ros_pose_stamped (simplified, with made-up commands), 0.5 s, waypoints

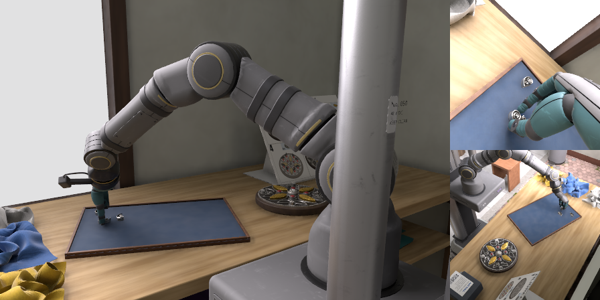R 602 212 25, 3 -1 -100, 95 -33 3, 6, tips 13 26 105, 13 53 105, 6 37 60. Base. Camera -282 471 373, 80 -56 -21, -57 -82 0
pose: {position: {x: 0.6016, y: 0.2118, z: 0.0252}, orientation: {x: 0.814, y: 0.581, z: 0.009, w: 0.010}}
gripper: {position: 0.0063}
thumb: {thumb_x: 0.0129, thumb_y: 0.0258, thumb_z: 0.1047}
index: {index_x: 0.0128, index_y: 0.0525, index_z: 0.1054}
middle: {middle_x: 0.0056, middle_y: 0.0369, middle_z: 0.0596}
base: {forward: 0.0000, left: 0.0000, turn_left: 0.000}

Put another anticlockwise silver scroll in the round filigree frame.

pose: {position: {x: 0.5898, y: 0.1375, z: 0.0707}, orientation: {x: 0.749, y: 0.662, z: 0.010, w: 0.010}}
gripper: {position: 0.0000}
thumb: {thumb_x: 0.0128, thumb_y: 0.0295, thumb_z: 0.1040}
index: {index_x: 0.0126, index_y: 0.0495, index_z: 0.1046}
middle: {middle_x: 0.0055, middle_y: 0.0368, middle_z: 0.0599}
base: {forward: 0.0002, left: -0.0001, turn_left: 0.000}
